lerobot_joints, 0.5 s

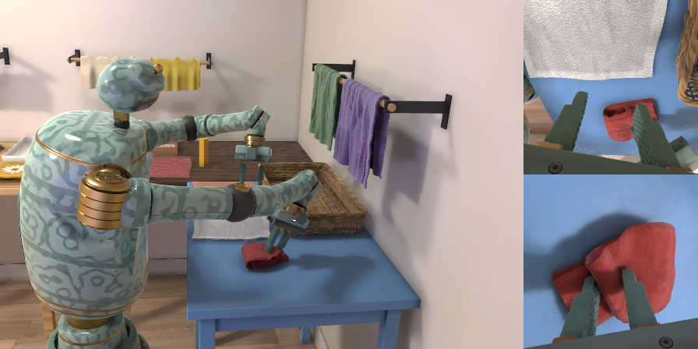R joints 90 -16 -81 30 140 -138 -5, 514 39 39, -43 -11 -90, -87 -23 44, 25. L joints 88 59 -64 107 144 -117 -20, 471 251 161, -10 -33 -94, 95 -31 0, 47. Torso joints 236. Base. Camera 261 -1232 715, 15 93 -33, 99 -15 4
{"right_j1.pos": 90.1, "right_j2.pos": -16.3, "right_j3.pos": -81.3, "right_j4.pos": 30.1, "right_j5.pos": 140.0, "right_j6.pos": -137.6, "right_j7.pos": -5.0, "right_grip.pos": 22, "left_j1.pos": 88.4, "left_j2.pos": 59.4, "left_j3.pos": -63.8, "left_j4.pos": 106.9, "left_j5.pos": 144.3, "left_j6.pos": -117.4, "left_j7.pos": -20.1, "left_grip.pos": 43, "t1.pos": 236.1, "forward.pos": 0.0, "left.pos": 0.0, "turn_left.pos": 0.0}

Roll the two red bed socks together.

{"right_j1.pos": 91.8, "right_j2.pos": -9.6, "right_j3.pos": -81.2, "right_j4.pos": 45.9, "right_j5.pos": 138.5, "right_j6.pos": -133.8, "right_j7.pos": 1.1, "right_grip.pos": 28, "left_j1.pos": 88.4, "left_j2.pos": 59.5, "left_j3.pos": -63.8, "left_j4.pos": 106.9, "left_j5.pos": 144.3, "left_j6.pos": -117.4, "left_j7.pos": -20.2, "left_grip.pos": 43, "t1.pos": 236.2, "forward.pos": 0.0, "left.pos": 0.1, "turn_left.pos": 0.0}
